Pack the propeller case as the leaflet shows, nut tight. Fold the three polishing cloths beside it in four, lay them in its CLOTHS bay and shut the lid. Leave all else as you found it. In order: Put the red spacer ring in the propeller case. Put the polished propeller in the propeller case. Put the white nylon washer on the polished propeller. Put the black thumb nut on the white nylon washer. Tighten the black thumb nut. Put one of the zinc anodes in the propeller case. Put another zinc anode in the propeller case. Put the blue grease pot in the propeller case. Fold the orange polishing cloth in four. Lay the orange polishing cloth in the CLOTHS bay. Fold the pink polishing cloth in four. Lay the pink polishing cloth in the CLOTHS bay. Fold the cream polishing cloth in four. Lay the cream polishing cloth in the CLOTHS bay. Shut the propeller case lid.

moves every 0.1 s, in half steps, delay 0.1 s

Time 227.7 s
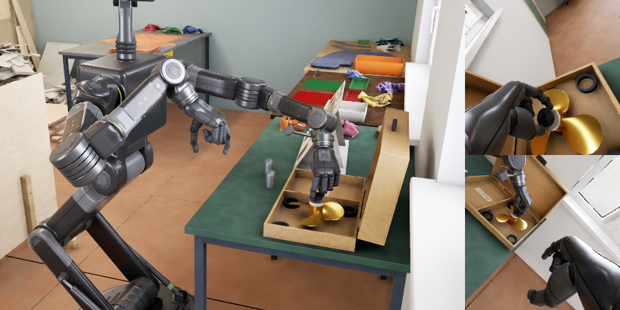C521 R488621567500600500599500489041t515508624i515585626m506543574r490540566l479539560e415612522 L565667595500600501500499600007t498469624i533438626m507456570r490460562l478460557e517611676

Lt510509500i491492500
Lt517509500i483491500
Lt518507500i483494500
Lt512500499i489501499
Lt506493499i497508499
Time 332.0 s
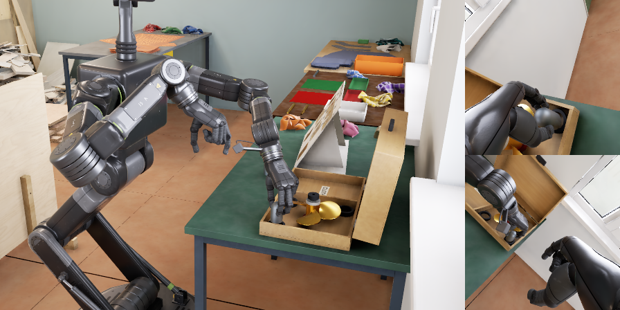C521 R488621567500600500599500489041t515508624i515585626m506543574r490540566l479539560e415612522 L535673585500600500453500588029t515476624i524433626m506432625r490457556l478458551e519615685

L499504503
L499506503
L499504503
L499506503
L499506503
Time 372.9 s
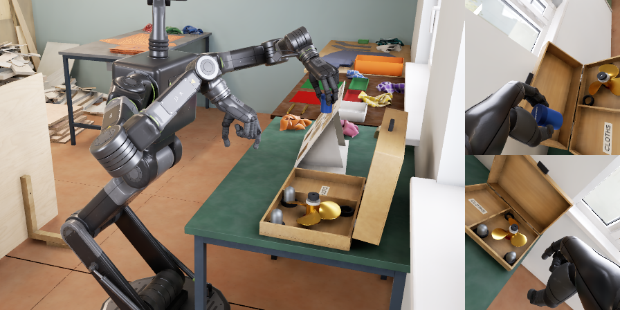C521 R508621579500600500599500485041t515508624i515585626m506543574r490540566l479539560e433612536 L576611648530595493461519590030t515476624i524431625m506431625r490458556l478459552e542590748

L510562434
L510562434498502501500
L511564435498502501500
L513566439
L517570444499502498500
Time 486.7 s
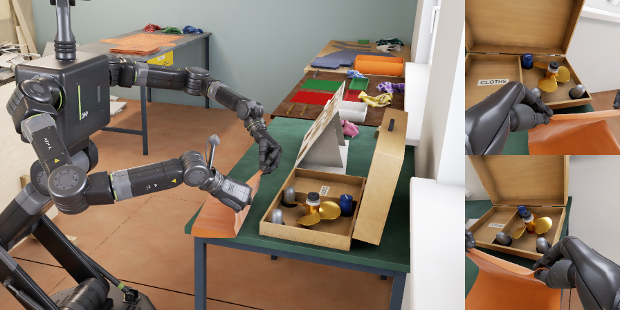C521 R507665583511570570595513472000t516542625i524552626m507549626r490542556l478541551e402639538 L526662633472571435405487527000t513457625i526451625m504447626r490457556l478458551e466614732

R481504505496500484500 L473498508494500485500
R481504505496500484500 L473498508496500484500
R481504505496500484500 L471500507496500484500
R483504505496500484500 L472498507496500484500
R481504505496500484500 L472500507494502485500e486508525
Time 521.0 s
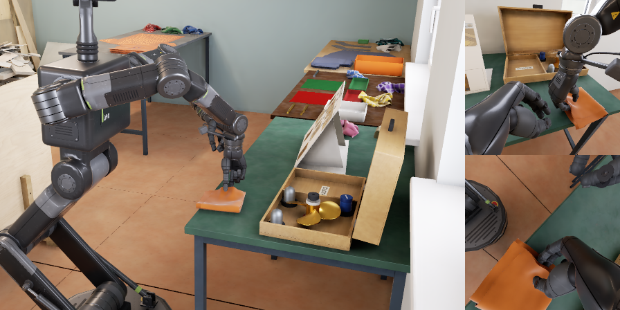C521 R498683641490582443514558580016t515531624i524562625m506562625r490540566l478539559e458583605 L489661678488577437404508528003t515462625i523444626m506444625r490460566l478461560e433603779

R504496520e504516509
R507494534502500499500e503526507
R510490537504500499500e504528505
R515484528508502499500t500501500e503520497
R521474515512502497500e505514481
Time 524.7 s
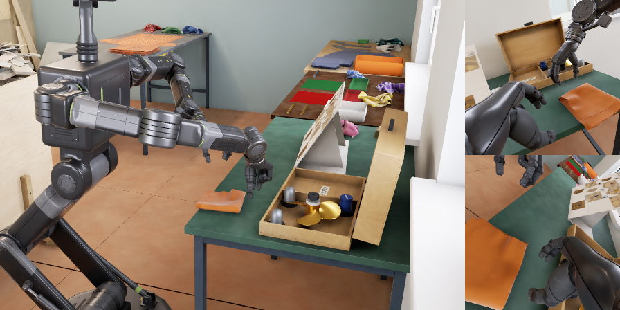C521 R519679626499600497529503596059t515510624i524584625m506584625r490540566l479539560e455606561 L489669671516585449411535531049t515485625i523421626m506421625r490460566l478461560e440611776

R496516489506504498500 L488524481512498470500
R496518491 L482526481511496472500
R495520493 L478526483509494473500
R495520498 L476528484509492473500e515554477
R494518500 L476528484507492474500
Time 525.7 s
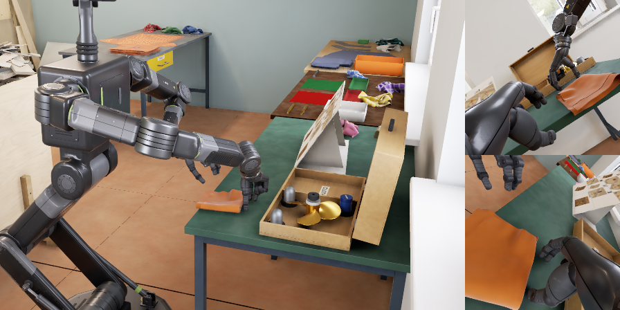C521 R516687625500600500531500595060t515510624i524584625m506584625r490540566l479539560e453611559 L482682664557574466432567531050t515486625i523421626m506421625r490460566l478461560e445638764

R488498503 L488512492504496488500
L493506494
L497502497501500497500
hold
L497498499
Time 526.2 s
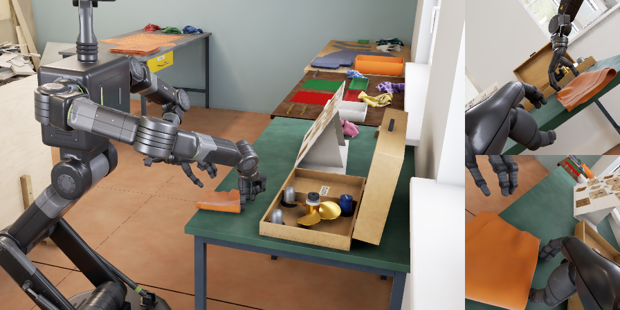C521 R514687626500600500531500595060t515510624i524584625m506584625r490540566l479539560e453611558 L480685663564570469437571531050t515486625i523421626m506421625r490460566l478461560e444644760

hold
R497498499
hold
R496498500
R491498499
R487498501502502499500
R484498502
R484498502
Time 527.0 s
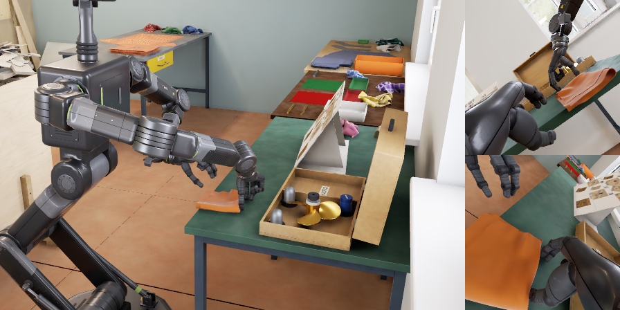C521 R513687626500600501531499595060t515510624i524584625m506584625r490540566l479539560e452610557 L480685663563571469436571531050t515486625i523421626m506421625r490460566l478461560e444644760

R484498502
R484498502
R486498501
R487500501
R492500501
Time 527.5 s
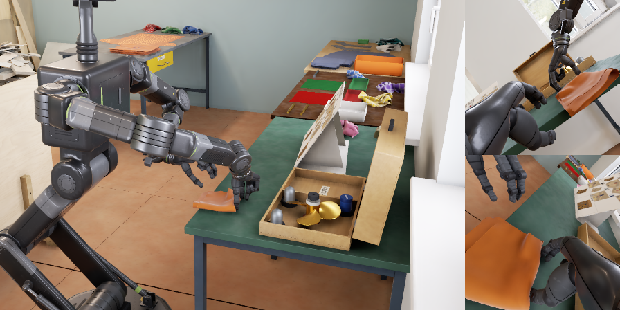C521 R510687627500600501531499595060t515510624i524584625m506584625r490540566l479539560e452609555 L480685663563571469436571531050t515486625i523421626m506421625r490460566l478461560e444644760

hold
hold
hold
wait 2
L496500491498500494500t500503500i500497500m500497500
L492504484496500491500t500505500i500495500m500495500
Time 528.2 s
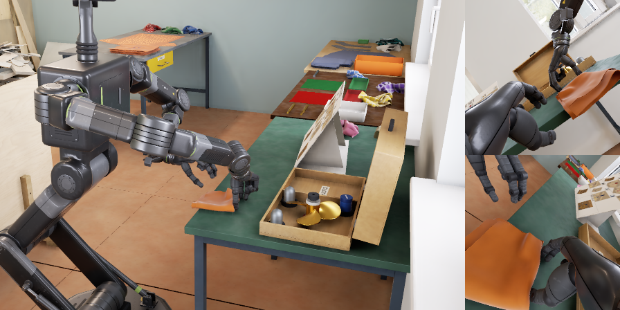C521 R509688627500600501531499595060t515510624i524584625m506584625r490540566l479539560e452608555 L480685663564570469437571531050t515486625i523420626m506421625r490460566l478461560e444644760

L488508475494500485500
L486510469492500480500
L484512465489500478500
L482512466489500478500e497542460
L484510465490500480500
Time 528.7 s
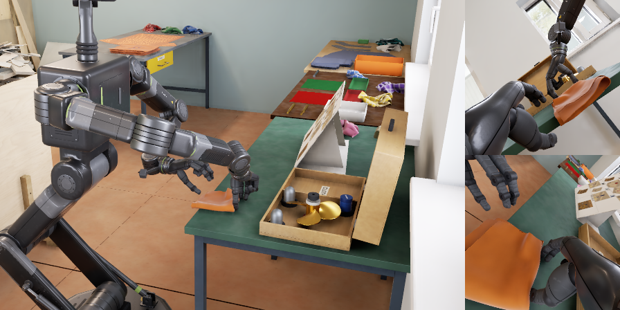C521 R509688627500600501531499595060t515510624i524584625m506584625r490540566l479539560e452608555 L478687656573558464448582525059t515490625i523416626m506416625r490460566l478461560e443652754

L486510465493500481500
L492512464495500487500
L499512466497500493500
L504512466
L506512467
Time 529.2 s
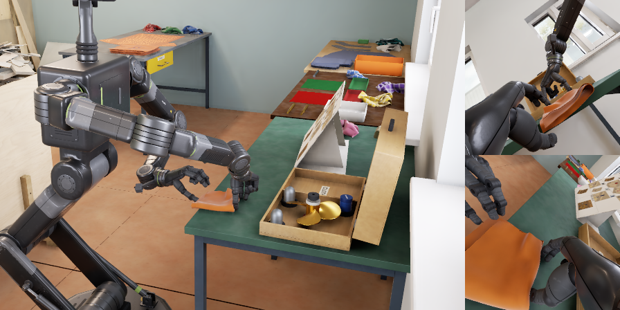C521 R509688627500600501531499595060t515510624i524584625m506584625r490540566l479539560e452608555 L476689648579547461458588521059t515490625i523416626m506416625r490460566l478461560e442661744

L512508470
L519504473
L524502480
L524500484
L519500488
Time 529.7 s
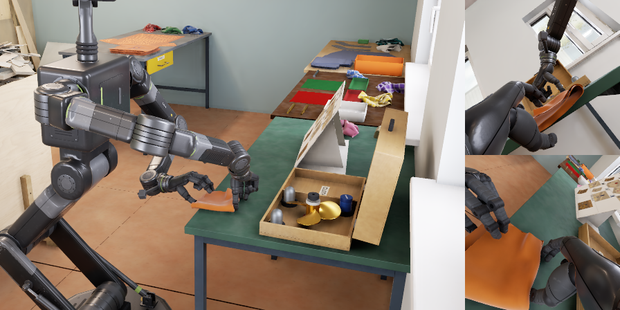C521 R509688627500600501531499595060t515510624i524584625m506584625r490540566l479539560e452608555 L481692641579547461458588521059t515490625i523416626m506416625r490460566l478461560e444664738

L514498492e514498492
L507498495
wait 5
L498498501
hold
hold
hold
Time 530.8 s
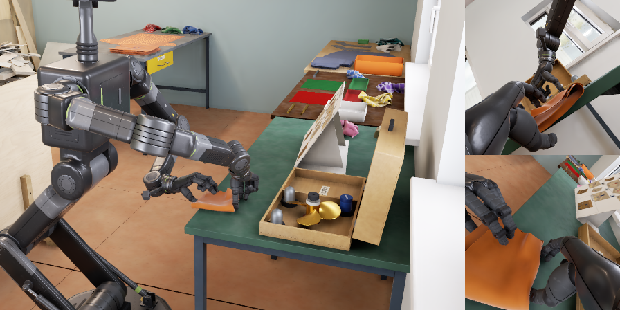C521 R509688627500600501531499595060t515510624i524584625m506584625r490540566l479539560e452609555 L483692639579547461458588521059t515490625i523416626m506416625r490460566l478461560e446664737

L497492499t500498500
L497488497t500494500i500502500m500502500r500500499l501500499
L496484500t500497500i500501500r499500500l501500500
L496484500t500496500i500504500m500505500r499500500
L496484501t500496500i500504500m500505500r500500501
L496484501i500504500m500505500
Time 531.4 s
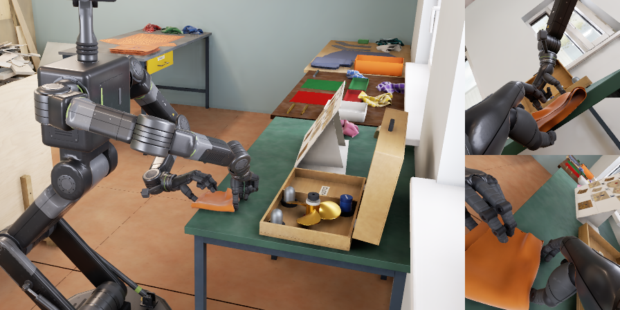C521 R509688627500600501531499595060t515510624i524584625m506584625r490540566l479539560e452609555 L483690639579547461458588521054t515486625i523417626m506418625r490460566l479461559e446664737

L496484501t500496500i500505500m500505500
L496484501t500496500i500505500m500505500
L496484500t500496500i500506500m500505500
L498484501t500496500i500506500m500505500
L500486500t500496500i500506500m500505500
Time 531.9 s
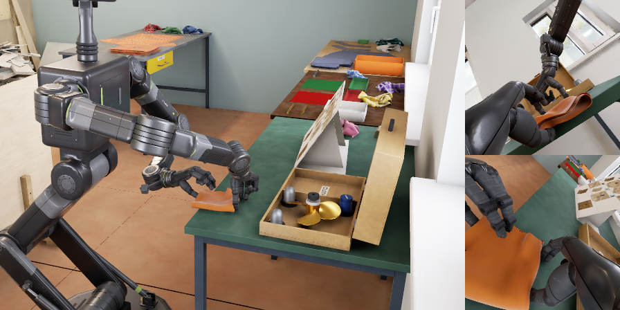C521 R509688627500600501531499595060t515510624i524584625m506584625r490540566l479539560e452609555 L482686640579547461458588521040t515480625i523425626m506426625r490460566l479461560e446663738

L502486499t500495500i500507500m500505500
L503490497t500495500i500506500m500505500
L506494498t500495500i500507500m500505500
L506498498t500495499m500505500
L506500498t500494499i500505499m500505500
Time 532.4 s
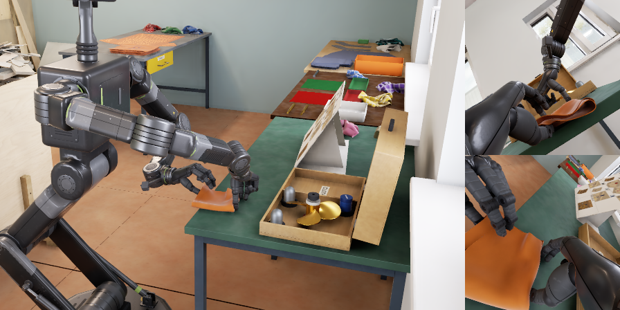C521 R509688627500600501531499595060t515510624i524584625m506584625r490540566l479539560e452609555 L483684639579547461458588521026t515475625i523434626m506433625r490460566l479461560e447662739

L506502498m500504500
L504502499
Lt500501500
Lt500497499i500503500m500502499r500500498l500500499
Lt499497500m500503500r500500499l500501500
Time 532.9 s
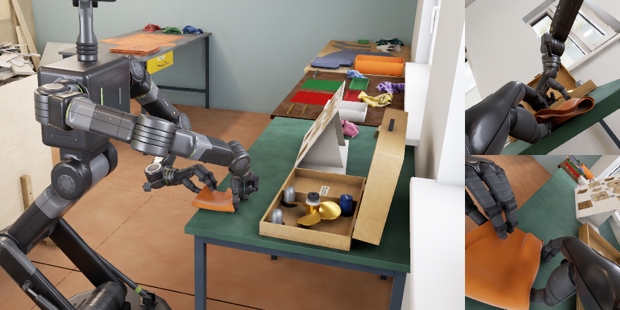C521 R509688627500600501531499595060t515510624i524584625m506584625r490540566l479539560e452609555 L485684639579547461458588521014t516469624i523439625m506439625r490460567l479461560e447662738

Li500504500m500505500
Li500504500r500500501
Lt500497500i500504500m500505500
Li500504500m500505500l500499500
Lt500497500i500504500m500505500
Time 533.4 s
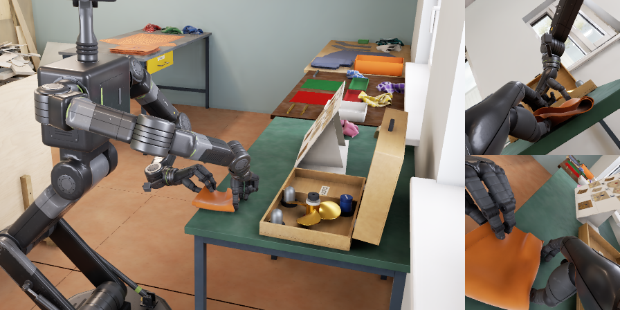C521 R509688627500600501531499595060t515510624i524584625m506584625r490540566l479539560e452609555 L485684639579547461458588521005t515465624i524445625m506445625r490460566l479462560e447662739

Lt500497500i500504500m500505500
Lt500496500i500505500m500505500
Lt500494500i500505499m500506499
Lt500496500m500503499
Lt501490497i499504498m499505497r500500499l500500499
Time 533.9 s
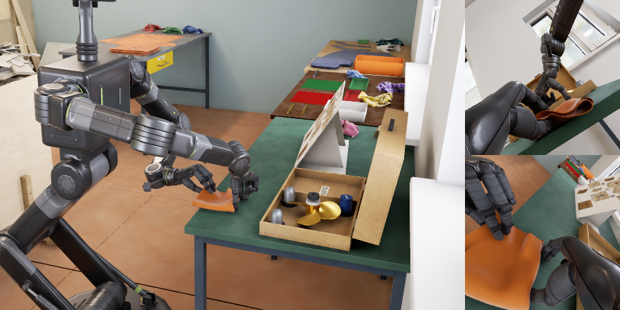C521 R509688627500600501531499595060t515510624i524584625m506584625r490540566l479539560e452609555 L485684639579547461458588521002t515466626i524449626m507450627r490460566l479461560e447662739

Lt501485495i498507498m499508496r500500497l500500497
Lt502481494i497508497m499510495l501500497
Lt502482494r500500497
Lr500500497l501499498
Ll501500498
Lr500500497l500500498
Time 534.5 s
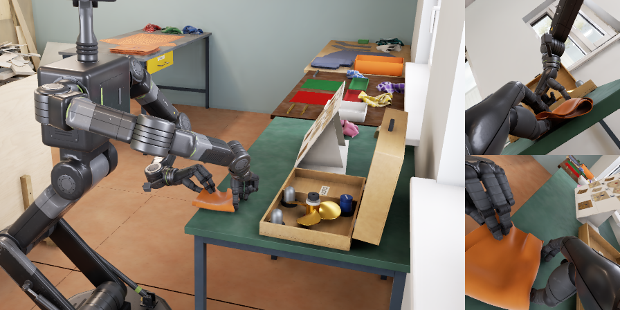C521 R509688627500600501531499595060t515510624i524584625m506584625r490540566l479539560e452609555 L485684639579547461458588521001t515466625i524450625m508450626r490460562l479460556e447662739

Lr500500497l500500498
Ll500500498
Lr500499497l500499498
Ll500499498
hold
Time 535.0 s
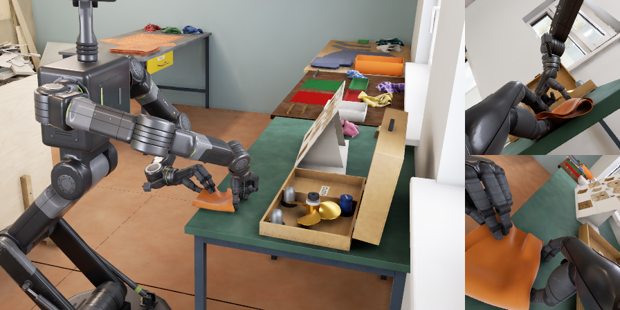C521 R509688627500600501531499595060t515510624i524584625m506584625r490540566l479539560e452609555 L485684639579547461458588521001t515466625i524450625m508450626r490460559l479460553e447662739

Lr499499499l500499499
Ll500499499
R499494498 L500494500r500499499
R503486490 L507482502501500502500r500499499
R510472481500502500500 L514468503502500506500r500498499
R514460471500504500500 L523454510504502509500e523468521
R515450462500508500500 L529446514506502510500
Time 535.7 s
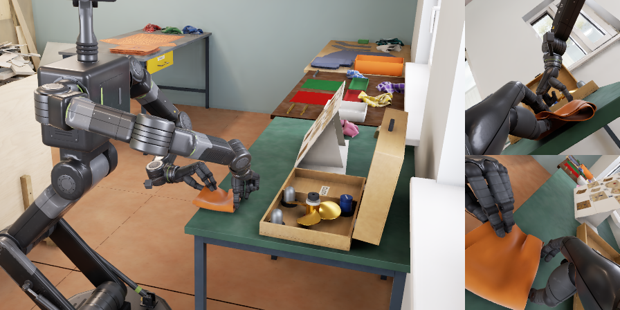C521 R510685626500600501532499595060t515510624i524584625m506584625r490540566l479539560e451607554 L486681640579549462456587521001t515466625i524450625m508450626r490458556l478458551e448661740

R511446457500514500500 L537442522506502510500
R504446455500518500500 L539446528506502510500
R501450452500522500500 L540450531504502509500
R498450451500526500500 L541450533503502507500
R499450453500526500500 L542452535505504507500
